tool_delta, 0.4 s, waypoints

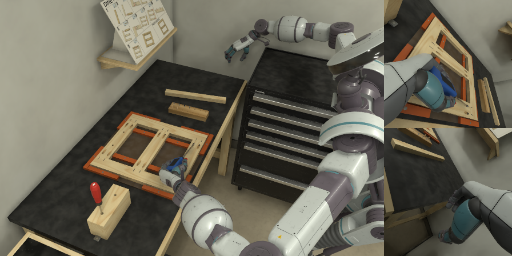R 302 1070 1856, -16 97 20, -95 -9 -30, 65, tips 21 15 153, 30 100 155, 6 100 155. L -29 1081 986, 32 24 91, 89 -40 -21, 35, tips 21 -30 153, 29 -86 155, 7 -85 153. Base. Camera 1154, 2 66 75, 100 -3 0

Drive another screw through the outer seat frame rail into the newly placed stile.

R499498503500500500500t500500500m500501500 L498502518500499500485t502462487i501523493m500516494
